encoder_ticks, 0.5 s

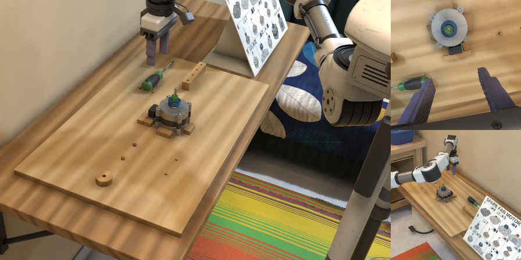R joints 43 111 -83 99 -68 94 43, 728 84 224, 0 0 -100, -25 97 0, 60. Torso joints 618. Base. Camera -33 1008 898, 44 -66 -60, -79 -61 9
2535,3308,1108,3170,1270,3114,2543,60,618,0,0,2048

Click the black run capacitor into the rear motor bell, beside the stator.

done
